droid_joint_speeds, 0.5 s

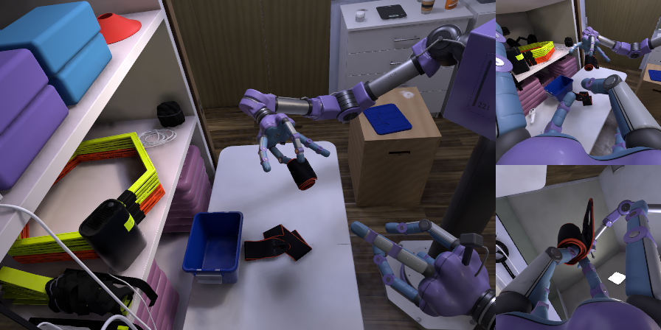R joints 40 33 75 150 -123 -44, 651 -274 444, 9 97 -24, -35 26 90, 4, tips 0 -12 181, 123 0 175, -1 12 181, -116 0 177. L joints 57 10 65 133 -124 112, 717 98 535, 0 -98 -19, -79 -12 60, 24, tips 0 22 179, 146 0 157, 0 -22 179, -146 0 157. Camera 1078 303 1140, -30 -66 -69, -83 54 -15

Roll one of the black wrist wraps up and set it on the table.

[-0.31, 0.35, -0.27, 0.13, -0.02, -0.82, 1.00, 0.000, 0.000, 0.000, 0.000, 0.000, 0.000, 0.000, 0.000, 0.000, 0.000, 0.000, 0.000, 0.00, 0.00, 0.00, 0.00, 0.00, 0.00, 0.88, 0.000, 0.000, 0.000, 0.000, 0.000, 0.000, 0.000, 0.000, 0.000, 0.000, 0.000, 0.000]
